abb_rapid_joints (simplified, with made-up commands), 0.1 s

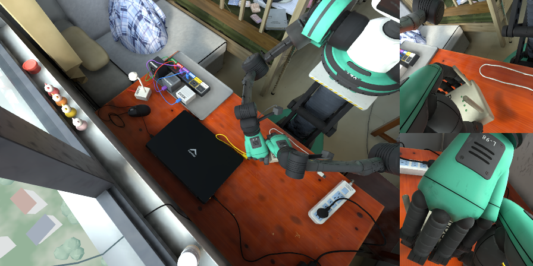R joints 54 24 -33 89 71 -81 -11, 543 -43 105, -23 22 -95, 60 80 4, 3, tips 16 34 107, 18 60 109, 6 46 62, -11 43 56, -22 42 51. L joints 81 11 -62 62 -80 102 107, 495 -11 124, -11 9 -99, 61 79 1, 63, tips 15 -8 124, 22 -86 125, 5 -86 125, -12 -86 122, -27 -85 109. Torso joints 208. Base. Camera 878 -27 878, -26 -31 -91, -71 70 -3
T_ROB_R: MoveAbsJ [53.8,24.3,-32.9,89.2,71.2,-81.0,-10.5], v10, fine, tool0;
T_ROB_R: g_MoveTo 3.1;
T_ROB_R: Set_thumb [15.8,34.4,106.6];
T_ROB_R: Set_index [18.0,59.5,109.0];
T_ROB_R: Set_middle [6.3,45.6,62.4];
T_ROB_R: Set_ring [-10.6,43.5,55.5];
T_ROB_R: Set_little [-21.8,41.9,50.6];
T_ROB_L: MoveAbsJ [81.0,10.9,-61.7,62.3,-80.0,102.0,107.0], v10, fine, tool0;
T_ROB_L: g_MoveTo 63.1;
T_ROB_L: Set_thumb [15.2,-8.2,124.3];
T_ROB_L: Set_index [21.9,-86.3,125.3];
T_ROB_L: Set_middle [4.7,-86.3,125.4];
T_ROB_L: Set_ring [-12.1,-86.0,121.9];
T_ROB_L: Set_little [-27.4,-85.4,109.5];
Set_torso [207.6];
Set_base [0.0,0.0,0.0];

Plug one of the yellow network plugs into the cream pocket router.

T_ROB_R: MoveAbsJ [53.4,24.3,-33.1,89.9,71.0,-80.9,-10.1], v40, fine, tool0;
T_ROB_R: g_MoveTo 0.0;
T_ROB_R: Set_thumb [22.1,62.8,85.1];
T_ROB_R: Set_index [25.9,29.9,82.7];
T_ROB_R: Set_middle [6.3,45.4,62.2];
T_ROB_R: Set_ring [-9.9,42.8,55.8];
T_ROB_R: Set_little [-21.3,41.9,50.7];
T_ROB_L: MoveAbsJ [81.2,10.7,-61.7,62.0,-80.1,101.8,106.9], v20, fine, tool0;
T_ROB_L: g_MoveTo 47.9;
T_ROB_L: Set_thumb [16.0,-66.6,101.5];
T_ROB_L: Set_index [20.5,-49.8,117.3];
T_ROB_L: Set_middle [4.7,-67.7,121.7];
T_ROB_L: Set_ring [-11.8,-77.0,121.9];
T_ROB_L: Set_little [-27.2,-83.9,109.7];
Set_base [0.0,-0.2,0.0];
